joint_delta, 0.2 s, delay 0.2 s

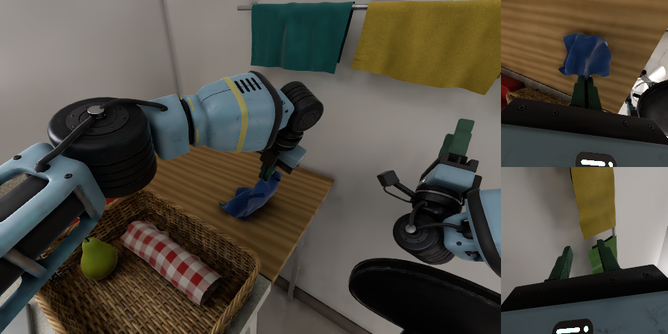R joints 132 33 -143 108 -23 -112 37, 604 -300 1205, 72 -33 61, -56 26 79, 45. L joints 121 1 -101 55 87 -94 28, 621 56 1051, 19 28 -94, -39 -86 -34, 3. Torso joints 458. Base. Head 10 35. Camera 168 15 1392, 81 14 -57, 17 -99 0

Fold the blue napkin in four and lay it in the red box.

L453489514481505521503497 E500499
